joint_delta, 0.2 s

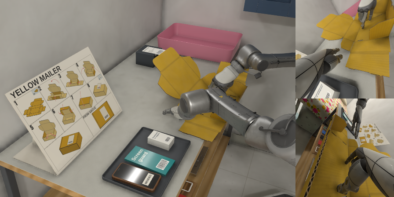R joints 4 21 -40 104 16 -50 -27, 510 -107 797, 32 -13 -94, 42 91 2, 48, tips 11 6 134, 16 95 135, 7 47 80, -11 44 72. L joints 12 40 -41 100 42 -44 -6, 537 224 799, 0 -2 -100, -70 71 -2, 40, tips 30 -105 101, 29 -157 103, 5 -166 110, -19 -156 105. Torso joints 881. Base. Camera 210 1111 1512, 40 -75 -52, -88 -48 2

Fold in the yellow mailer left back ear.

R503498498488500498499504t500499500i502506500m500500500r499500500 L506473490426524586444501t500500499i500500500m500500500r500500500 B500500500
